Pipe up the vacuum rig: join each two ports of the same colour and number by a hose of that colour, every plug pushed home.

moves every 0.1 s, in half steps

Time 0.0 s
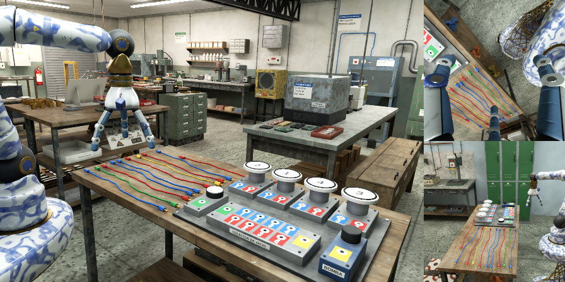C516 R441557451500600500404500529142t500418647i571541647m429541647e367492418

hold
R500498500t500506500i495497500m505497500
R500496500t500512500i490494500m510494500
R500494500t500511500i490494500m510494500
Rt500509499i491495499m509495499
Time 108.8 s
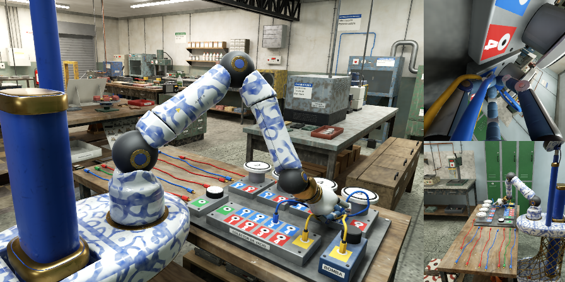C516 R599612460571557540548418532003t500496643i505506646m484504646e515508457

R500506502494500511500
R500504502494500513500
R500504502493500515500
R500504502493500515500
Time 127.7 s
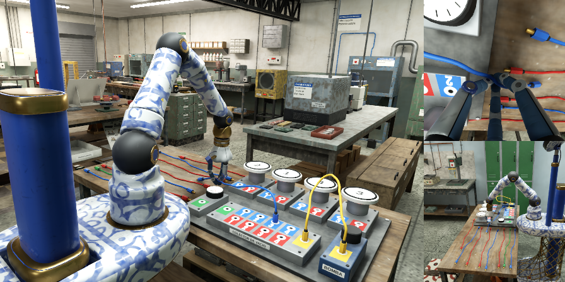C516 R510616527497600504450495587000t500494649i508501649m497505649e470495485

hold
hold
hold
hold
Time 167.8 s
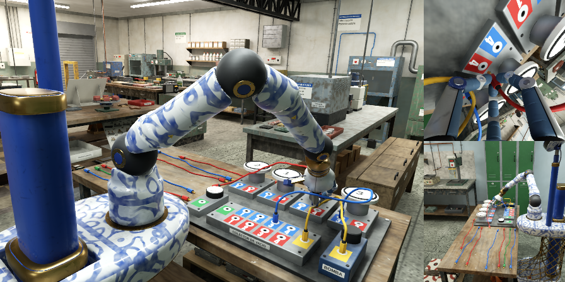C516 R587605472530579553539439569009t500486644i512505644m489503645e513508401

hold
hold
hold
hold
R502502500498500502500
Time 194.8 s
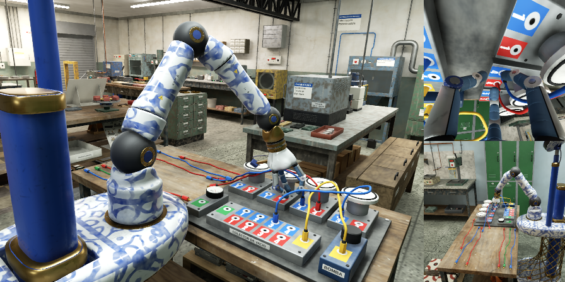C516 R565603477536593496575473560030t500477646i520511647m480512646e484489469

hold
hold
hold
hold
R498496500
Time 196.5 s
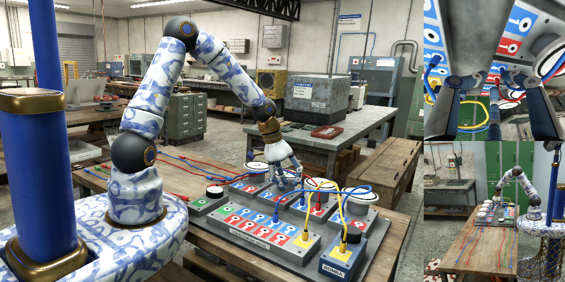C516 R563596478536593496575473560029t500477646i519511647m480512646e478486467

R496488501
R496490499
R498490500
R496488501
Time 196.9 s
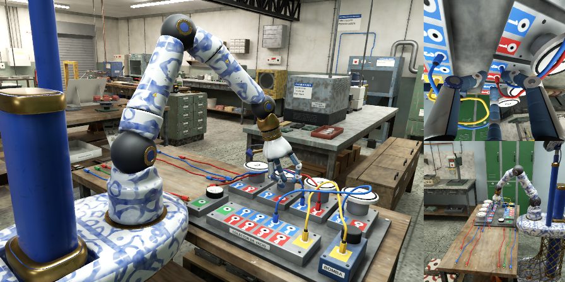C516 R562593478536593496575473560029t500477646i519511647m480512646e476485467

R496488501
R496488501
R498488500
R498488502
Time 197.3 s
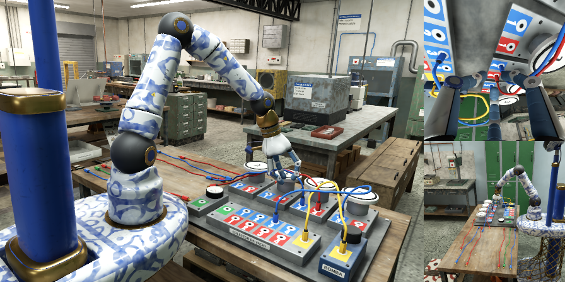C516 R561591478536593496575473560029t500477646i519511647m480512646e475484465

R496490501
R496490501
R496488499
R496488499
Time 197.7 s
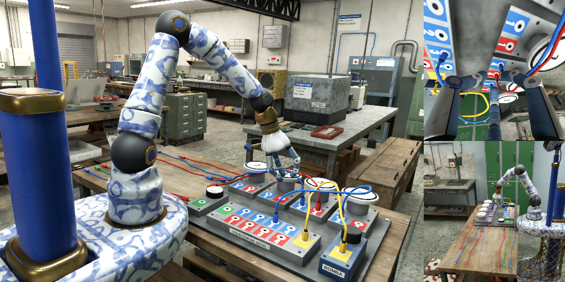C516 R560588478536593496576473560029t500477646i519511647m480512646e473483464

R496488499
R496488501500500498500
R498488502
R498490502
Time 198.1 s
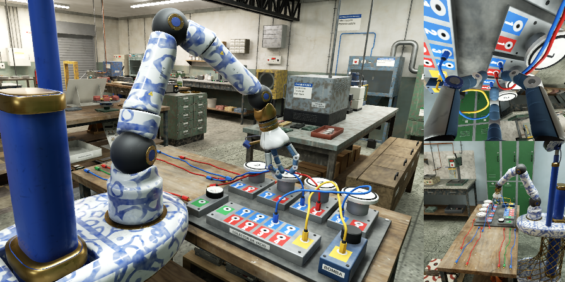C516 R559586479537593496575472560029t500477646i519511647m480512646e471482463

R498490500
hold
R498496500
hold
hold
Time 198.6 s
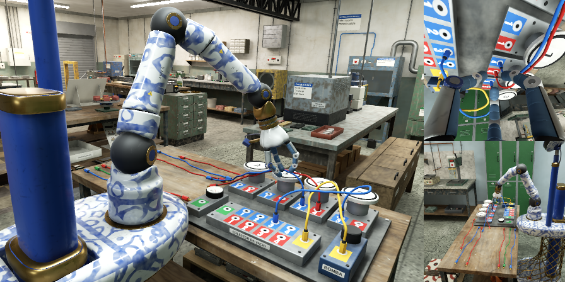C516 R559585479537593496575473560029t500477646i519511647m480512646e471482462

R497488504t500502500i499499500m502499500
R492476513t500505498i493496497m507496497
R478462535499506504500t500502500i499499500m501499500
R465456555499514506500t500505498i493496497m507496497
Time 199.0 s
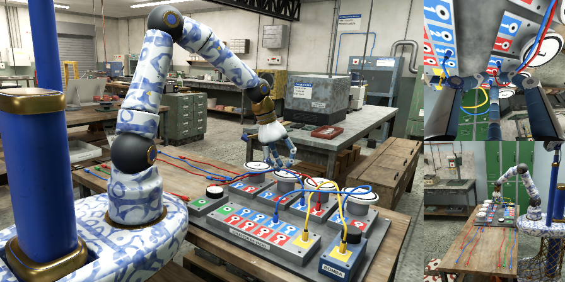C516 R557580482536593496576473559021t500481646i516509645m484509645e468481461

R449466577498524510500t500511495i486492493m513492493
R441482588499532516500t500499501i502501501m498501501
R438502591501538520500
R441518586503540521500
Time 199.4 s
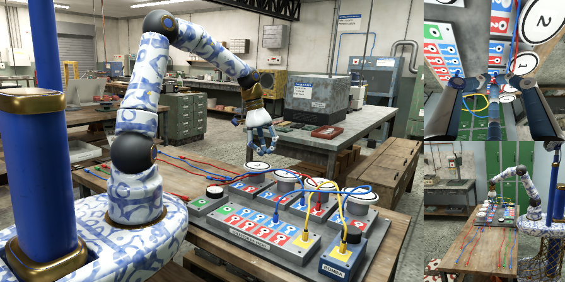C516 R545576499525596489590482541016t500483645i513508645m486508645e464483469

R445532578505542521500t500497501
R448538572505544521500e506540562
R450542569507546521500e509542558
R453544565509546522500
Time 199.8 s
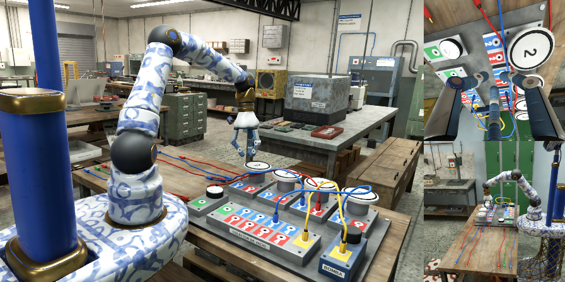C516 R533583515507599487599495510024t500480646i517510646m482510646e465492482

R455544562511546520500
R456546560511548518500
R456548558511548518500
R456548560514548516500
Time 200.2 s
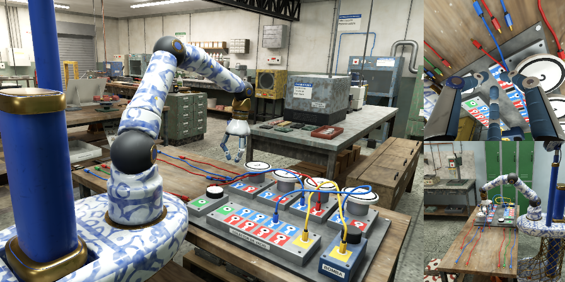C516 R523593528490599494597508476024t500480646i517510646m482510646e467498490

R456550560516548515500
R452554559516548515500
R452556561514544512500
R452558561513540508500
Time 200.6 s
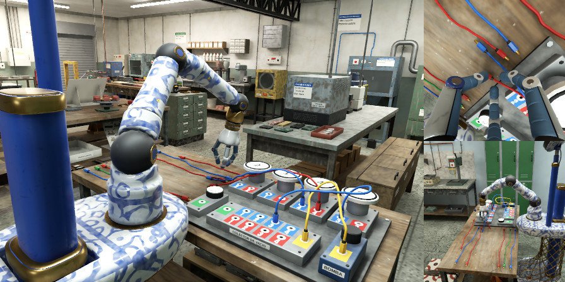C516 R513604542481598509582521447024t500480646i517510646m482510646e467503494

R459556554511534506500
R467550543510524504500
R479538527508514501500e493518517
R488526514
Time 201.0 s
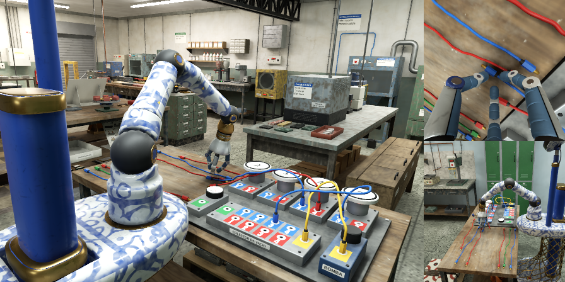C516 R505614551480596518571527434024t500480646i517510646m482510646e465507498

R495514505502502500500
hold
hold
hold
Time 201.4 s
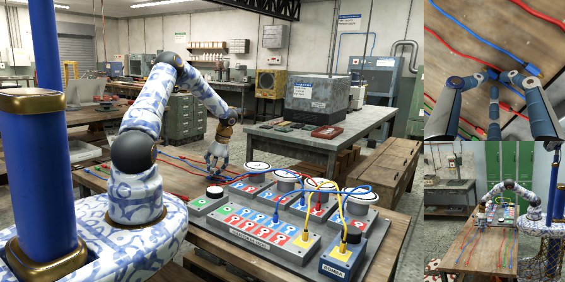C516 R504616552480596519570528434024t500480646i517510646m482510646e465508499

R496502501498500498500t500498500i502501500m498501500
R491504503497500495500
R487508504493498493500
R487508504489498490500
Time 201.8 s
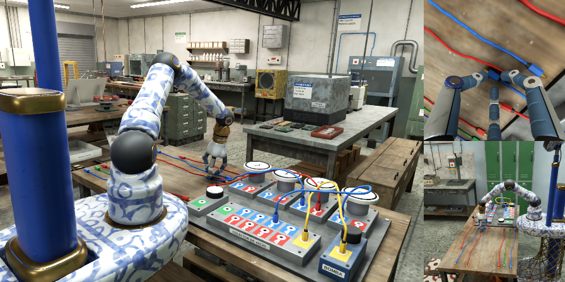C516 R503617552484597515571522434028t500478646i519511646m481511646e463509500

R489510504488498486500
R491512503488498486500
R493514503491498490500
R496516501
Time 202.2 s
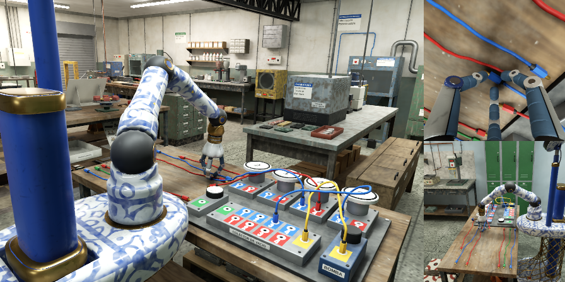C516 R501620553491599508573512433028t500478646i519511646m480511646e457512503

R498514500498500498500
R500512500
R500508500
R500508500
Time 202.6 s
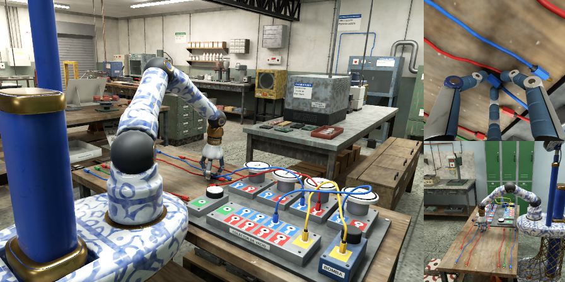C516 R501621553492599508573511433028t500477647i518510645m480511646e456513503

hold
Rt500501500i502501502
Ri502502502
hold
Ri503502502
R496502499i503502503
R496500501
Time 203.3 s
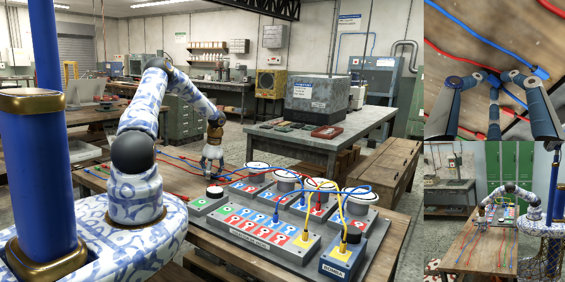C516 R501621553492599508574511433028t500478647i518511646m480511646e456513503

R495502503
R495506505i503501502
R495508503
R496510501
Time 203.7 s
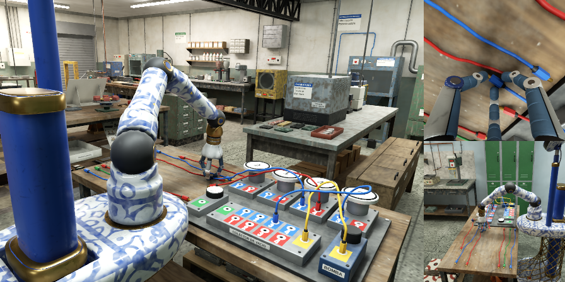C516 R501621554493599508574511433028t500478647i518513647m480511646e456513503

Ri505499501
hold
Ri505498502
hold
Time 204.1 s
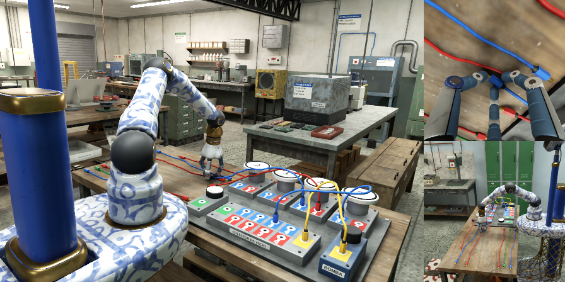C516 R501621554493599508574511433029t500478647i518513646m480511646e456513504

Ri505497502
Rt500505500i498496501m504498500
R496504501
Rt500505500i501498500
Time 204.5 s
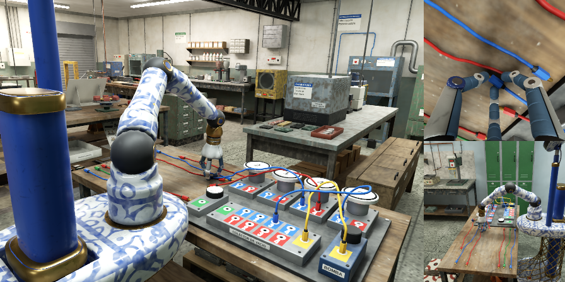C516 R501621554493599508573511433024t500482647i517512647m483510646e456513503

R496504501t500505500i502499500m504498500
Rt500505500m504498500
Rt500505500
Rt500501499m504498500
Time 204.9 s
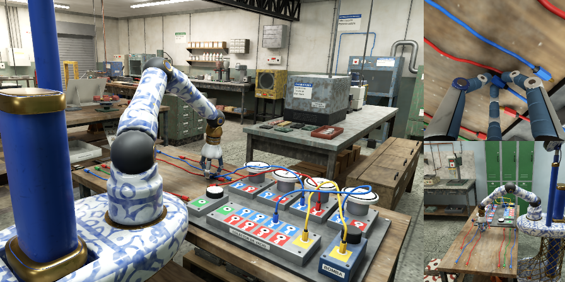C516 R500621554492599508574511433018t500487647i518513646m486508647e456513503

Rm504498500
R500502500507500509500t500502499i501498500m501499499
R502502498517500521500t500505499i497496499m503498498
R505500495527500531500
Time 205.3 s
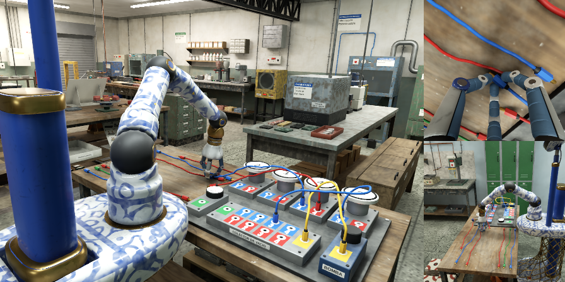C516 R500621554486598513573519434014t500489646i518512646m489506646e460511502

R505498495536500540500
R505498495539500545500e602500472
R509500495541500545500
R509500495540500543500m503499499
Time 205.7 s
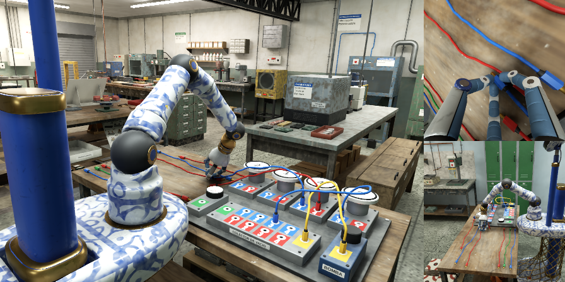C516 R501621553460584537562555444010t500491645i516509645m489505646e479511496

R509500495534500538500t500501500
R505498497526500527500
hold
R500500500503500505500i498500500
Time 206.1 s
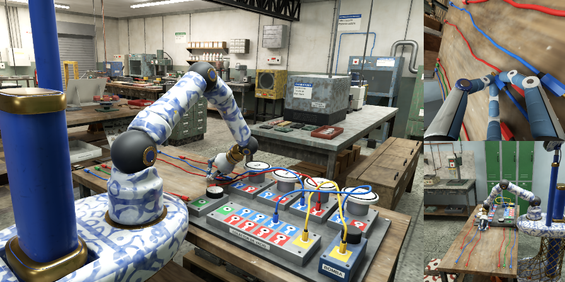C516 R501620553446567551550574455010t500492645i517509646m490505646e492515493

R500500500
Rt500501500i497499499
Rt500503499i495498498m505498498
R500496500t500506497i491496496m509496496
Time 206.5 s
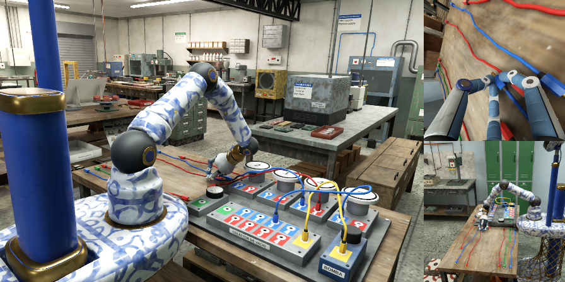C516 R501620553445566551549575455009t500493645i516509646m490505645e492516493

R500494500
R500486500t500506497i490495496m510495495
R500480500t500507496i488494494m512495493
R500476500
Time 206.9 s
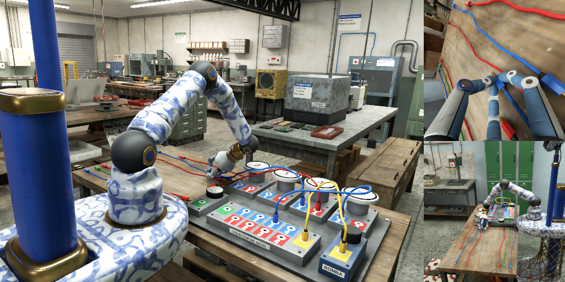C516 R501617553445566551549575455006t500495644i515508645m491504645e491514493

R500478500
R500486498t500506497
hold
R500498500
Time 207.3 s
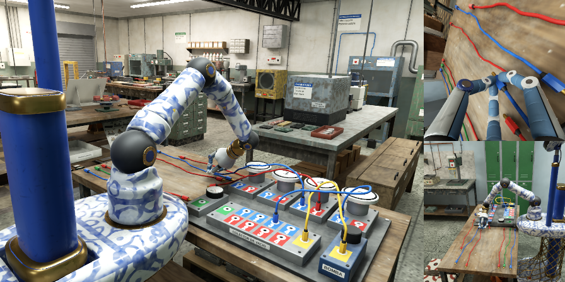C516 R501615553445566551549575455006t500495644i515508645m491504645e490512492

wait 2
Rm511495494
Rt500503499i495498498m505498498
Rt500499500i500500501m500501500
Ri501501500m499501500
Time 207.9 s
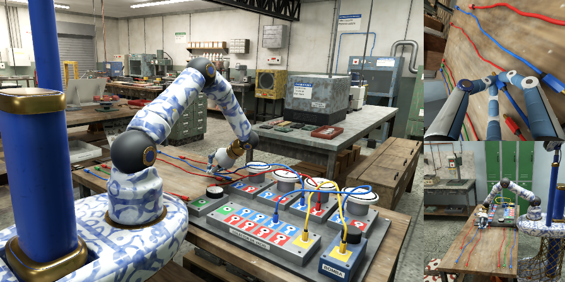C516 R501614553445566551549575455007t500495645i516508646m490504646e490512492

Rt500498500i501501500m499501500
Rt500498500i502501499m499501499
Rt500496500i503501499m498501499
Rt500486501i508505500m492505500
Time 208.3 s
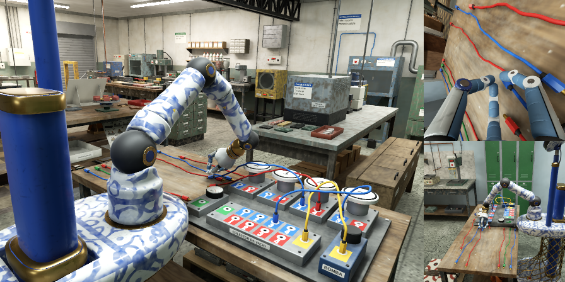C516 R501614553445566551549575455012t500492645i518509645m488505645e490512492

Rt500484501i508506501m490507501
Rt500487501i505504501
Rt500494501i501501501
Ri498499501
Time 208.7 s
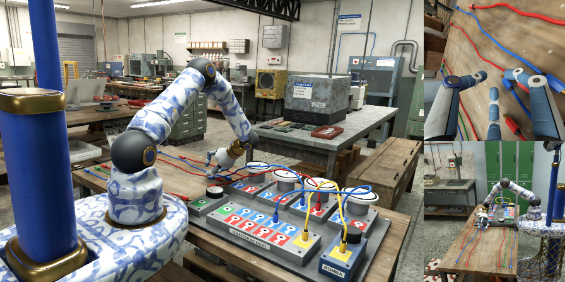C516 R501614553445566551549575455035t500476646i525514647m479512646e490512492

Ri497499500
Ri497499500
hold
hold
R500498500495500495500
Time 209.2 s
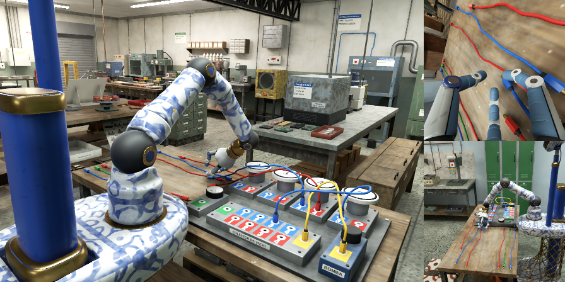C516 R501614553445566551549575455034t500475647i522513647m478512646e490512492

R498494500490500488500
R498490502483500481500
R496488501478500476500t500502500i497498500m502499500e444474509
R498488502476500474500t500504499i495497498m504498499e438476510
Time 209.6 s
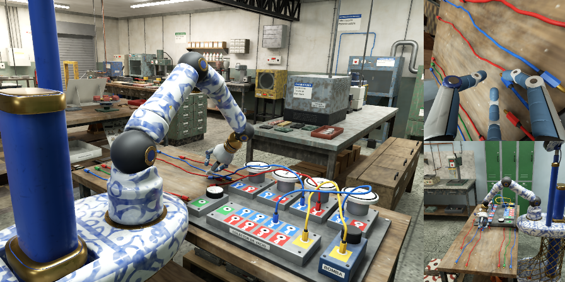C516 R501613553454578543557563448033t500476647i521512647m479512646e483508493

R498488502476500474500t500512495i485491493m514492494e440480510
R497494504476500474500t500501500i498499500m501500500
R497502506476500474500t500506498i492495497m508496497
R499508508476500474500t500494503i507504504m494504504
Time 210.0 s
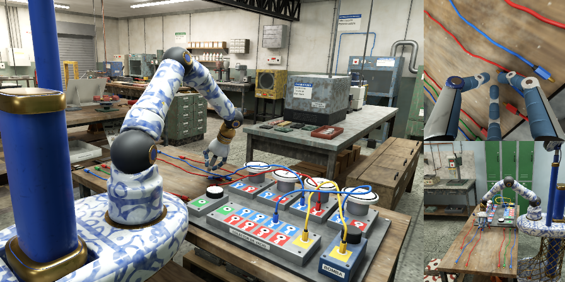C516 R501612553470591528567541438017t500482645i513508644m485508644e471505495

R501510506476500474500
R501512506478500476500t500495502m494503503
R499512506479500478500i503502501
R499510506485500483500
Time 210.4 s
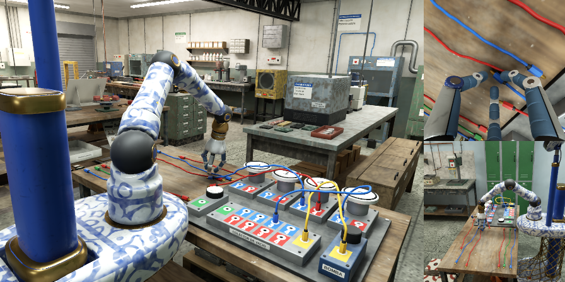C516 R502615554486598512572519433027t500478647i519511647m481511647e461508500

R499506504490500488500
R500502500495500493500
hold
hold
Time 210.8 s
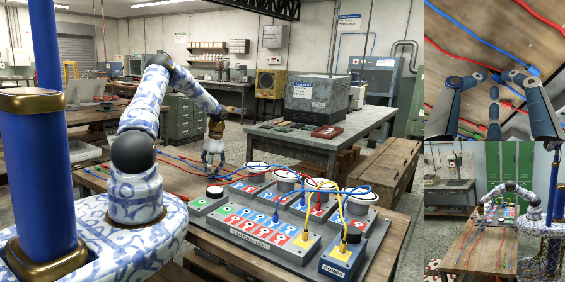C516 R502616554492599508573511433028t500478647i519511647m481511647e458510502

hold
R499498496t500495500i504503500m496503500
R497498491502500502500t500490500i509505500m491505500
R498496486503498505500
R499496482505498507500
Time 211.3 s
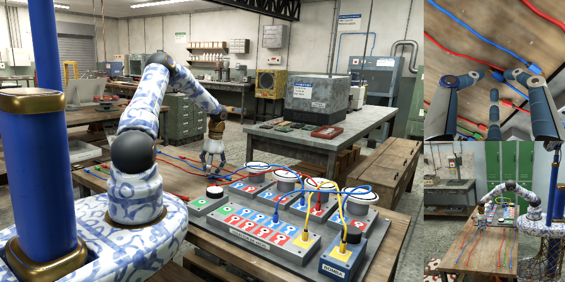C516 R502615553490599509573513433043t500470647i525515647m474515647e458509500

R497498479509498510500
R497502481510498512500
R498508486510498512500
R500514488510498512500
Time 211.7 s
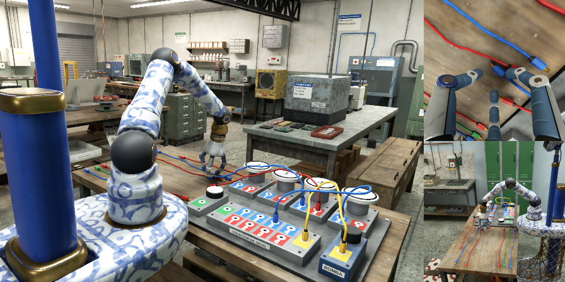C516 R501616549483597515573523436048t500468647i528516647m472516647e463505497

R501516494507498507500
R500516498
R500512500
R500508500
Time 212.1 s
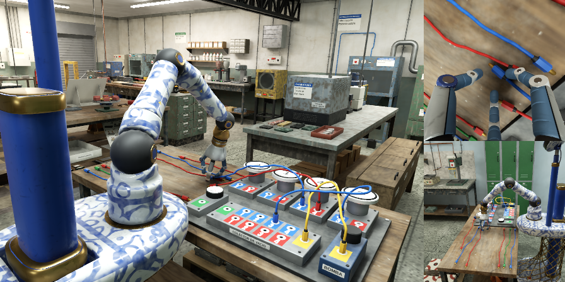C516 R501619549480596518573527437047t500468647i527515646m472516647e466506497

R503506505
R507504509
R512504514i503502501
R514502516i505503501
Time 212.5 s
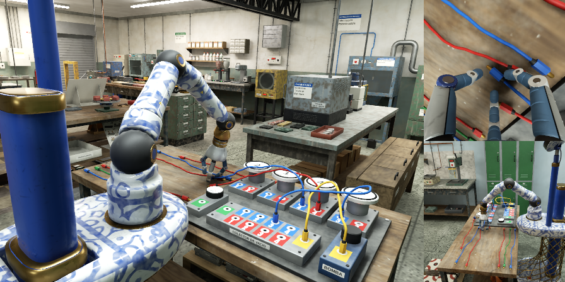C516 R502619550480596518573527437045t500468647i524514645m472516647e467507498

R512498516
R509492510i506503502
R505484505i506503502
R502478500
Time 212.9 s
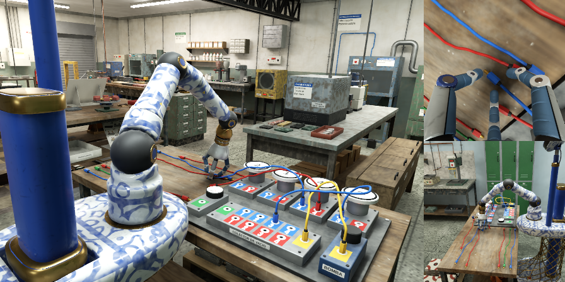C516 R504618552479596518573527437049t500468647i529517647m472516647e468508499

R500478500i499500500
R500484500i498499499
R500490500i497498499
R500496500
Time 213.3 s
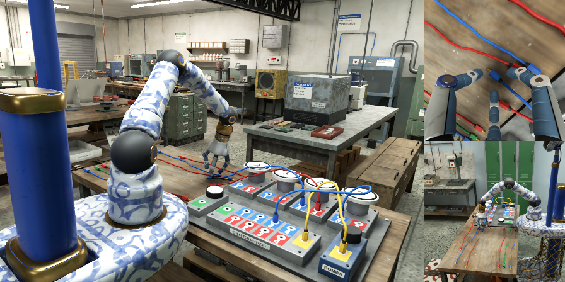C516 R504614552480596518573527437049t500468647i529517647m472516647e467507498

hold
hold
R502500500t500506500i495497500m506497500
Rt500511500i490495500m510494500
R502502498502502502500t500505499i494496498m507496498
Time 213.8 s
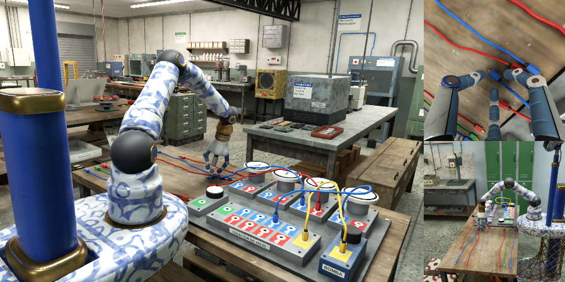C516 R504614552479596518573527437034t500476647i522513647m478512647e467507498

R502502498t500517493i479488490m522488489
R504500501500502500500t500503500i497498500m503499500
R502500500t500506498i492496497m508496497
Rt500515492i482490488m518489488
